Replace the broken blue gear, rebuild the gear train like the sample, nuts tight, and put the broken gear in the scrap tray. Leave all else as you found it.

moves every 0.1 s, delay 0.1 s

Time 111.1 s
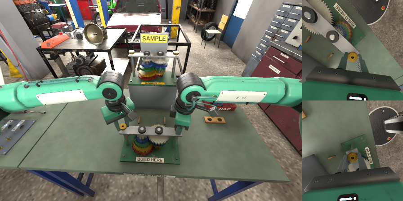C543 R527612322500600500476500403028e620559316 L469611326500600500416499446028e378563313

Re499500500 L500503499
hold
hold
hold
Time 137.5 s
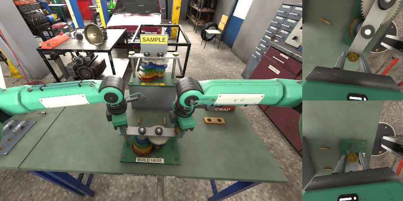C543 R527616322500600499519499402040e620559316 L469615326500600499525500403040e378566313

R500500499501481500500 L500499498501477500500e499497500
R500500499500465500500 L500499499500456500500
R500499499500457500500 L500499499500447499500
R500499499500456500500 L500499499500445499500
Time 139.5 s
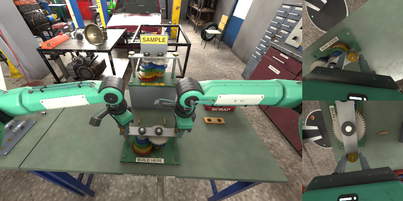C543 R527616322500600500491500600040e620560316 L469615326500600500423500564040e378567313

R500499499500474500500 L500499499500468500500
L500499499500489500500
hold
R500500499500500500460 L500500499500500500460
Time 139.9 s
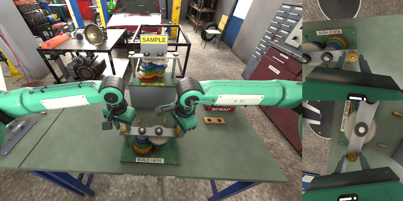C543 R527616322500600499461500592040e620561316 L469615326500600500404500529040e378568313

Le499498500
hold
hold
R500499499501504500500e499497501 L500499499500504500500
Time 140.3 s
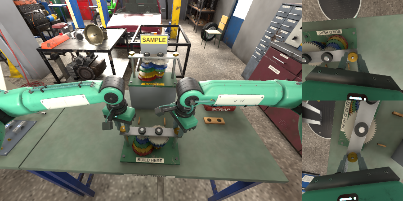C543 R527616322500600499460500592029e620561316 L469615326500600500404500529029e378568313

R500499499500519500500e499497500 L500499499500523500500
R500499499500535500500 L500500499500544500500
R500499499500543500500 L500500499500554500500
R500499499500544500500 L499500499500555500500e500498500
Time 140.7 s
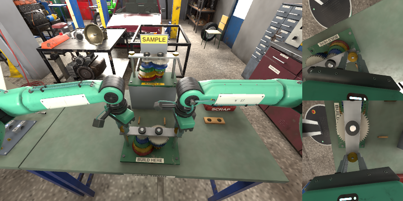C543 R527615322500600500495500600029e620560316 L469615326500600500426500568029e378567313

R500499499500544500500e498500501 L499500499500555500500
R500499499500544500500 L499500499500555500500
R500499499500544500500 L499500499500555500500
R500499499500544501500e501498499 L499500499500555500500
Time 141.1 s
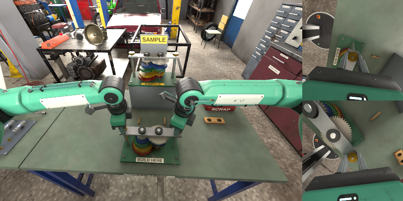C543 R527616322500600500558500581029e620560316 L469615326500600500501500600029e378566313

R500499499500545501500 L499500499500555500500
R500499499500545500500 L499500500500555500500
R500499499500544500500 L499500500500555500500e500496500
R500499499500544501500 L499500500500555500500
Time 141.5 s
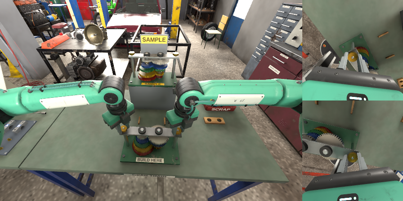C543 R527616322500600500596500527029e620559316 L469615326500600500574500567029e378567313

R500499499500544501500e499500500 L499500500500555500500
R500499499500544501500 L500500500500555500500
R500499499500545501500 L500500500500555500500
R500499500500546501500e500500499 L500500500500555500500
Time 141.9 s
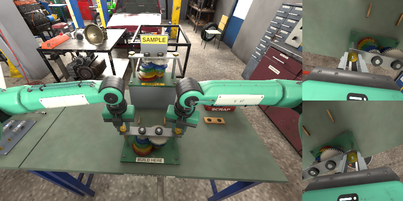C543 R527616322500600500593500463030e620560316 L469615326500600500600500491029e378565313

R500499500500546500500 L500500499500556500500
R500499499500545500500 L500499499501556500500
R499499499500545500500 L499499499501557500500e500497500
R499499499500543500500e499498501 L499500499500553500500
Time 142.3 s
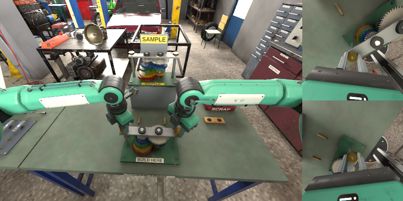C543 R527615322500600500549500413030e620560316 L469615326500600500560500420030e378565313

R499499499500527500500 L499500499500533500500
hold
L499499499500503500500
hold
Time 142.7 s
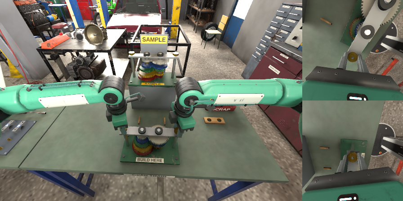C543 R527615322500600500521500402029e619559316 L469615326500600500526500403029e377564313

hold
R500499499500502501516 L500499499500501500515
hold
hold
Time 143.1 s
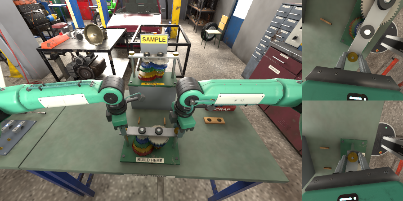C543 R527615322500600500520500402045e620559316 L469615326500600500525500403044e377564313

hold
R500498499 L500499499
R500493499 L500493499
R500485499500499500540 L499485499500499500540
R502475498500492500540 L498475499500492500540
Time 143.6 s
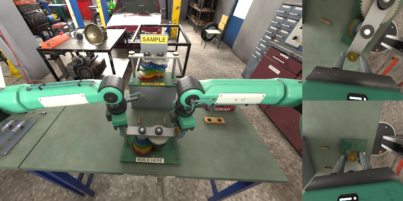C543 R527614322500600499519499402045e620559316 L469614326500600500524500403044e378564313

R506468498500485499540 L494468499500485500540
R515466498501482499531 L486466499500482500540
R521469497500482500500 L478468499500482500522
R523476497500482500500 L477475499500482500500
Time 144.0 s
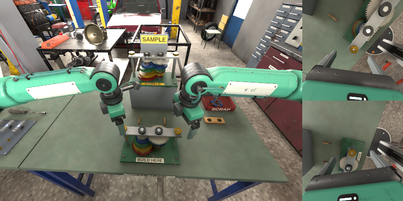C543 R530602322500600500537500407110e622553314 L466602326500600500542500409109e375558311

R520483497500483500500 L480484499500483500500
R512491499500489500500 L488492500500489500500
hold
hold
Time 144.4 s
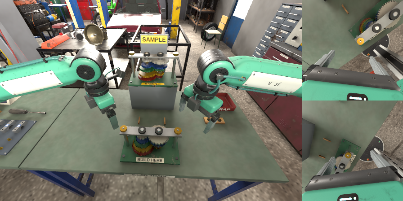C543 R538594321499600500557500418110e630551308 L458594326501600500562500421110e368554305

hold
hold
hold
hold
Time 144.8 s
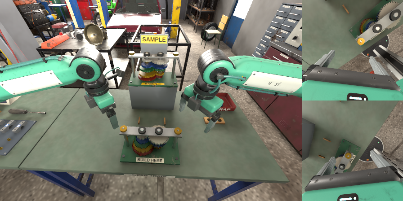C543 R538594321500600500558500418110e630551307 L458594326500600500562500421110e369554305

hold
hold
hold
hold
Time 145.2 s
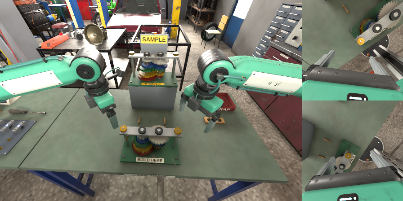C543 R538594321500600500557500418110e630551307 L458594326500600500562500421110e369554305

hold
hold
hold
hold
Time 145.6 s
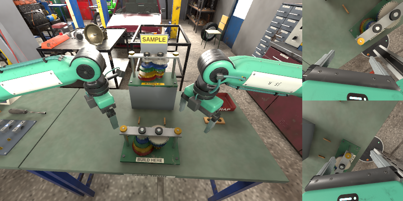C543 R538594321500600500557500418110e630551307 L458594326500600500562500421110e369554305

done
